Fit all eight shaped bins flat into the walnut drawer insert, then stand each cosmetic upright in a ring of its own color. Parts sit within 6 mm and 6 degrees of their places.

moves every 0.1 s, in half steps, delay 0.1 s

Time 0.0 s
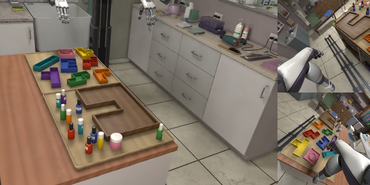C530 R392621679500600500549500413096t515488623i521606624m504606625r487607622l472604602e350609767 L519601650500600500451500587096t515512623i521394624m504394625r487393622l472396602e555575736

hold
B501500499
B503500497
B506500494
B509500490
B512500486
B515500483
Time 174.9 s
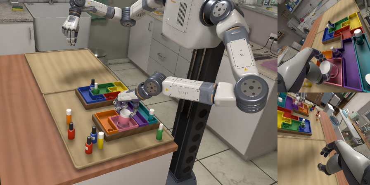C530 R423629599500600500486500401028t515525624i524569625m506569625r490540566l479539560e494601657 L503656480492600503586508449039t515481624i524427625m506427625r490458556l478458551e598592429

L500508498
L502506499
L502508500499500498500
L498510501494500490500
L491512504491500485500
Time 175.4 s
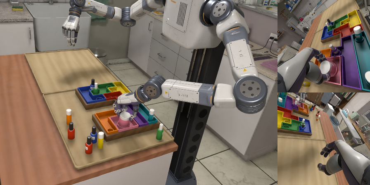C530 R423629599500600500486500401028t515525624i524569625m506569625r490540566l479539560e494601657 L503659480494600502586507449039t515481624i524427625m506427625r490458556l478458551e597593430

L491512504493500488500
L497508503t502485498r500499500
L500504500500500500500
hold
hold
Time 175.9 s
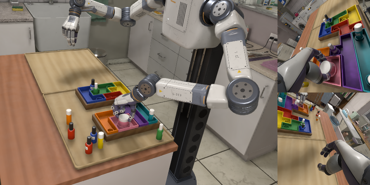C530 R423629599500600500486500401028t515525624i524569625m506569625r490540566l479539560e494601657 L502661481500600499586499449038t516481625i524427625m506427625r490457556l478458551e593596431

L500500500
Lt501489498i499506499m500504499
R500500500 Lt500496500i500502500m500502500
L500498500t500501500i500499500m500499500
L500496500t500503500i500497500m500497500
L500492500t500505500i500495500m500495500
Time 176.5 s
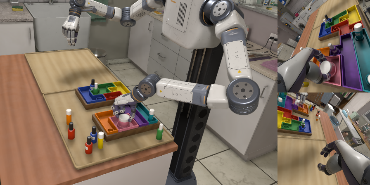C530 R423629599500600500486500401028t515525624i524569625m506569625r490540566l479539560e494601657 L502661480500600499586499449040t516482625i524427625m506427625r490457556l478458551e593596431

L500478500t500509499i500490500m500490500r500502504l500501504
L500468500t500506499i500493500m500493500r500501504l500501503
L500476500r500502507l501502506
Ll500500503
Lt500499500r500500504l500500503
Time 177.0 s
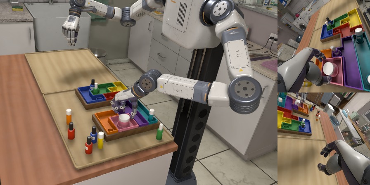C530 R423629599500600500486500401028t515525624i524569625m506569625r490540566l479539560e494601657 L502656480500600499586499449058t515490624i524417625m506417625r490459560l478460554e593594430

L500500500r500500502l500500502
L502496500t499493500i500506500m500506500r500500503l501501503
L511482499500504500500t500487500i500512500m500512500
L524468494500510500500i500512500m500512500
L554470483500522500500t500489500i500511500m500511500
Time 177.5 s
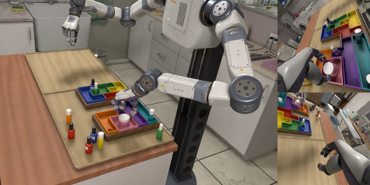C530 R423629599500600500486500401028t515525624i524569625m506569625r490540566l479539560e494601657 L503654480500600499585499448047t515484624i524422625m506423625r490459566l479461559e594593429

L581482473500532500500t500498500i500505500m500505500
L599492470502538500500t500499500i500504500m500504500
L601498470502538499500t500498500
L597502469500536498500m500501500
L590506471500536498500t500499500i500502500m500501500
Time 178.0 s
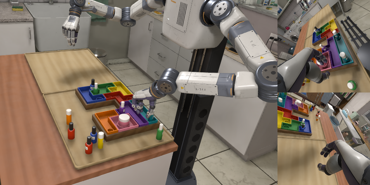C530 R423629599500600500486500401028t515525624i524569625m506569625r490540566l479539560e494601657 L523650474499600499568500426027t515476624i524433625m506433625r490459566l479461559e609576424

L574512478502530500500t500494499i499504499m500503499r500500498l500500499
L554516483502522500500t500498500i500501500m500501500r500500499l500501500
L527512490500512498500t500499500i500499500m500499500r500501500l500500501
L509504496r500500501l500500501
Li500498500
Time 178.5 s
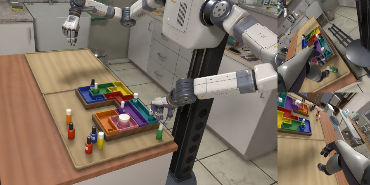C530 R424629599500600500486500401028t515525624i524569625m506569625r490540566l479539560e494601657 L541652468500600500549500413021t515472624i524435625m506435625r490460565l479461559e618565424

hold
L498502501
L498514501
L500526500
L500532500
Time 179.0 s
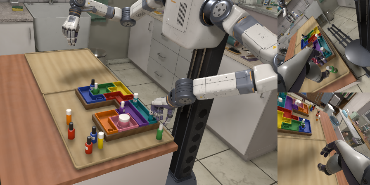C530 R423629599500600500486500401028t515525624i524569625m506569625r490540566l479539560e494601657 L540653469500600500549500413024t515472624i524434625m506434625r490460566l479461560e617566424

L500530500
L500518502
L500506500
hold
hold
Lt500496500i500504500m500505500
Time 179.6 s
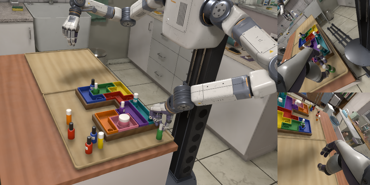C530 R423629599500600500486500401028t515525624i524569625m506569625r490540566l479539560e494601657 L540659469500600500549500413024t515472624i524434625m506434625r490460566l479461560e616570424

hold
Li500505500
Lt500497500i500505500m500505500
Lt500497500i500505500m500505500
Li500505500m500505500
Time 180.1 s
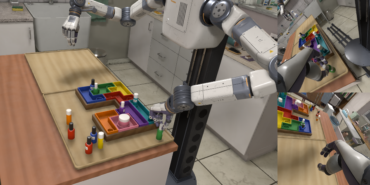C530 R423629599500600500486500401028t515525624i524569625m506569625r490540566l479539560e494601657 L540659469500600500549500413013t515468624i524440625m506440625r490460566l479461560e616570424

Lt500497500i500505500m500505500
Lt500501500m500505500
Lt500497499i499501499m500501499
Lt501491497i499503498m500502498r500500498l500500498
Lt501484495i499504498m500503497r500500497l501500497
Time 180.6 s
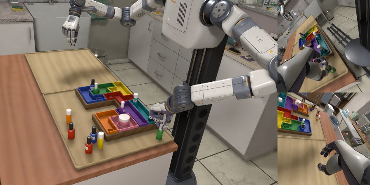C530 R423629599500600500486500401028t515525624i524569625m506569625r490540566l479539560e494601657 L540659469500600500549500413009t515468624i524443625m506444625r490460566l479461560e616570424

Li499506498m500505497
L500488500m499506497r500500497l501499497
L500464500t501489496i498507497r500500497
L500434500l500500498
L500410500r500500497l500500498
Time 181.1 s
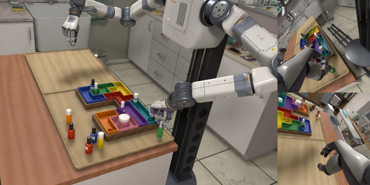C530 R423629599500600500486500401028t515525624i524569625m506569625r490540566l479539560e494601657 L540654469500600500549500413006t515465623i524443625m506444625r490460561l479460556e617568424

L490406514
L473422543502500500500t501488497i499507498r500500497l500499498
L454448567
L442474582504500501500r499499498l500499498
L435490591503500503500e419582496
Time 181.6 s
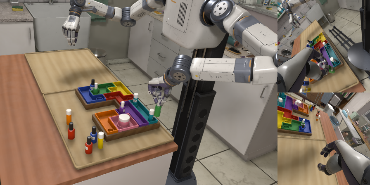C530 R424629599500600500486500401028t515525624i524569625m506569625r490540566l479539560e494601657 L534635479500600500549501413006t515465624i524443625m505444625r491460558l479460553e616564423

L435498591503500503500
L435500591503500503500r500499499l500499499
L437500591504498501500
L437500593503498503500
L437500591503500503500t500488496r500499499
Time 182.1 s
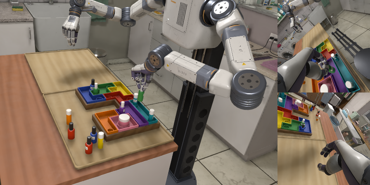C530 R423629599500600500486500401028t515525624i524569625m506569625r490540566l479539560e494601657 L516634504498600504549504413006t515465624i524443625m505444625r490458557l478458551e592587426

L437500591503500503500
L437500591503500503500
L437498591503500503500
L438498589503500503500
L437500591503500503500
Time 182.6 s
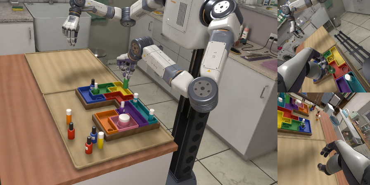C530 R423629599500600500486500401028t515525624i524569625m506569625r490540566l479539560e494601657 L499634528496600507549508413006t515465624i524443625m505444625r490458556l478458551e564603439

L437500591505500503500
L442506588
L444514583503500503500
L455528563
L471548540
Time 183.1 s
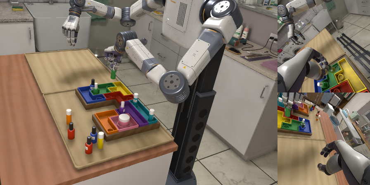C530 R423629599500600500486500401028t515525624i524569625m506569625r490540566l479539560e494601657 L484636550495599509548511413006t515465624i524443625m505444625r490458556l478458551e544609459

L487560519
L497560505
L500544500
L500522498502500500500
hold
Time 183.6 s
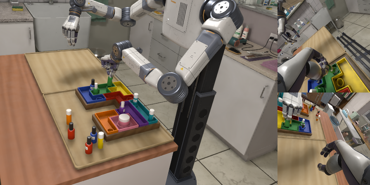C530 R423629599500600500486500401028t515525624i524569625m506569625r490540566l479539560e494601657 L480650556494599510548511413006t515465624i524443625m505444625r490458556l478458551e544613466

L500500500
hold
L502504500502500500500
L502512500506500500500i498508497m500505498
L502516500507500498500
L500510498
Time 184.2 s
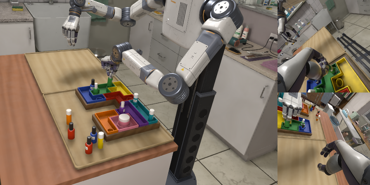C530 R423629599500600500486500401028t515525624i524569625m506569625r490540566l479539560e494601657 L480651556494599512548514413006t515465624i524443625m505444625r490458556l478458551e545614466

L500506498
L500506498
L499508504495500497500
L492512515482500489500
L490512516480500489500
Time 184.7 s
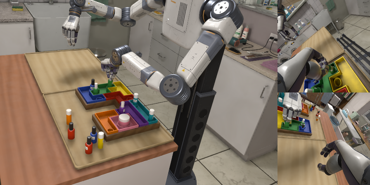C530 R423629599500600500486500401028t515525624i524569625m506569625r490540566l479539560e494601657 L481654556496599513548513414006t515465624i523443625m506444625r490458556l478458551e545615466

L494508509489500495500
L500506502
L502502499500500500500
hold
hold
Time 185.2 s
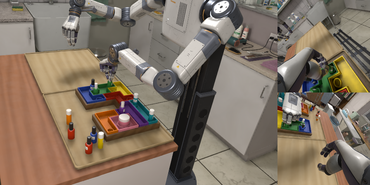C530 R423629599500600500486500401028t515525624i524569625m506569625r490540566l479539560e494601657 L480656558501600503549502413006t515465624i523443625m506444625r490458556l478458551e540614471

hold
Lt500494498i499504499m500503499
L500496500t500501500i500501500m500501500
L500494500t500502500i500498500m500498500
L500490500t500504500i500496500m500496500
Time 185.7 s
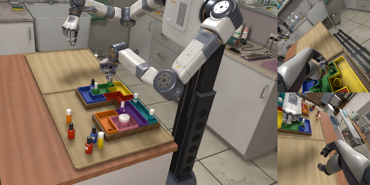C530 R423629599500600500486500401028t515525624i524569625m506569625r490540566l479539560e494601657 L480656558501600503549502413008t515466624i523442626m506444625r490458556l478458551e540613471

L500474500t500507500i500491500m500490500r500501502l500501501
L498456493i500492500m500491500r500503503l500500503
L488454460t500503500i500495500r500502506l500502505
L478464424m501498500r500501504l500501503
L472480400498500500500r500500503l501502504
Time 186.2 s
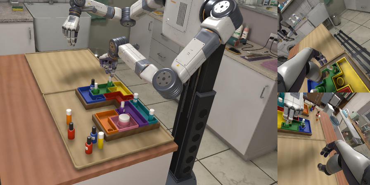C530 R423629599500600500486500401028t515525624i524569625m506569625r490540566l479539560e494601657 L478648555501600503549503413024t515473624i523434625m506434625r490460559l478459554e539611467

L471492396r500500502
L469498395r500500502l501501503
L469500395r500500502
L471500396498500500500r500500502l500500502
L470500393r500500502
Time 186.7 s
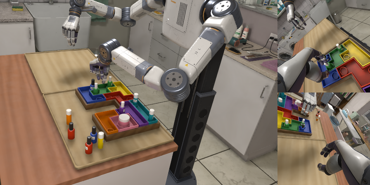C530 R423629599500600500486500401028t515525624i524569625m506569625r490540566l479539560e494601657 L471645527501600503549502413024t515472624i523434625m507433625r490460564l479461558e544604453

L470500393
L469500395498500501500e507474471
L469500395r500500501e505474474
L469500395
L471500397
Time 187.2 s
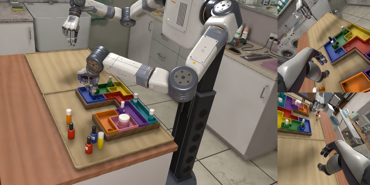C530 R423629599500600500486500401028t515525624i524569625m506569625r490540566l479539560e494601657 L463645501500600501549501413024t515472624i523434625m507433625r490460565l478461560e547597445

L469500395
L471500396498500500500
L471502397
L472510406498500501500
L475518419
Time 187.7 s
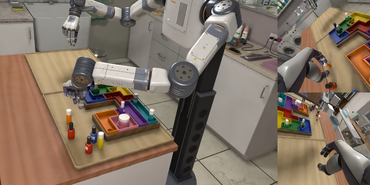C530 R423629599500600500486500401028t515525624i524569625m506569625r490540566l479539560e494601657 L455645473500600501549501413024t515472624i523434625m507433625r490460566l479461560e544592443

L485534445
L492542473
L498530491498500500500
L498510500
L500502500
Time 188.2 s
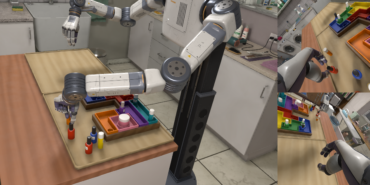C530 R423629599500600500486500401028t515525624i524569625m506569625r490540566l479539560e494601657 L451653457500600500549500413024t515472624i523434625m507433625r490460566l479461560e538591447

hold
L502502500
L502514500
L502526499
L502532500
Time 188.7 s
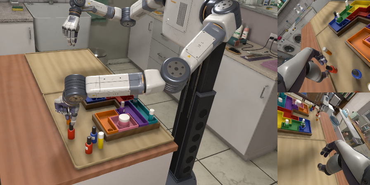C530 R423629599500600500486500401028t515525624i524569625m506569625r490540566l479539560e494601657 L451655457500600500549500413024t515472624i523434625m507433625r490460566l479461560e538592447

L500530500
L500520500
hold
L500500500
hold
Lt500496500i500505500m500505500
hold
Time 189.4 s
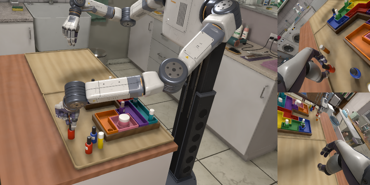C530 R423629599500600500486500401028t515525624i524569625m506569625r490540566l479539560e494601657 L451660457500600500549500413024t515472624i523434625m507433625r490460566l479461560e537594450

Li500506500m500505500
Lt500497500i500506500m500505500
Lt500497500i500506500m500505500
Lt500497500i500506500m500505500
Lt500501500m500505500
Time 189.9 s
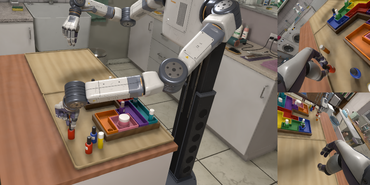C530 R423629599500600500486500401028t515525624i524569625m506569625r490540566l479539560e494601657 L451660457500600500549500413012t515468624i524442626m507441625r490460566l479461560e537594450

Lt501496499i500503499m500502499r500500499
Lt501489497i499504498m499503498r500500497l501500498
Lt502483495i499505497m499504497
L500496500t501485495r500500497l501500497
L500474500t501486496i498508497m500507497r500500497l501500497
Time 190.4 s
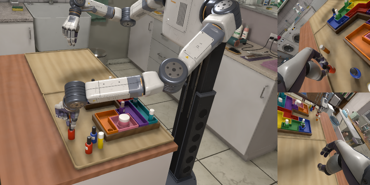C530 R423629599500600500486500401028t515525624i524569625m506569625r490540566l479539560e494601657 L451660457500600500549500413008t515466624i524444626m506443625r490460564l479461558e537594450

L501448502r500500497e513482474
L506426516t501488496r500500497l500500498e523478465
L514420535502500500500t501487496r500500497l500500498
L529442565504500501500
L541472591504500501500r500499498l500499498
